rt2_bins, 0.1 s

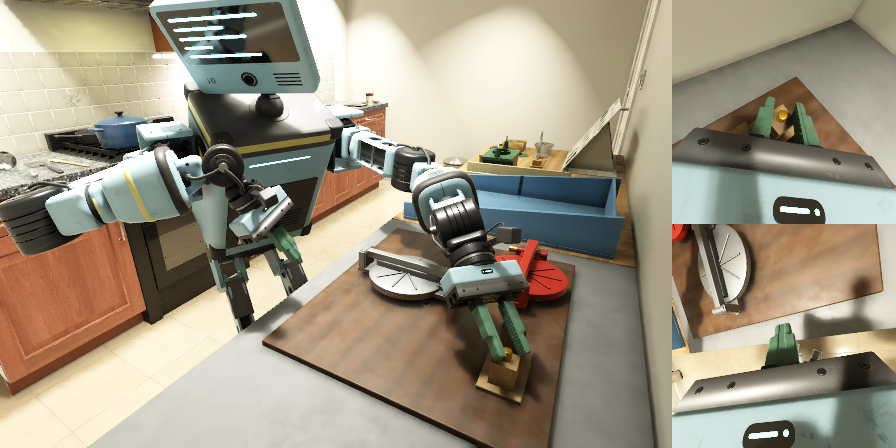R 460 -123 114, 25 45 -86, 37 -86 -34, 0. L 834 20 80, 77 -30 -56, -37 -93 0, 27. Base. Camera 1063 -402 452, -78 49 -39, 54 84 -3

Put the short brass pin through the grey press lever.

0 128 128 128 128 128 128 255 128 128 128 128 128 128 193 128 128 128
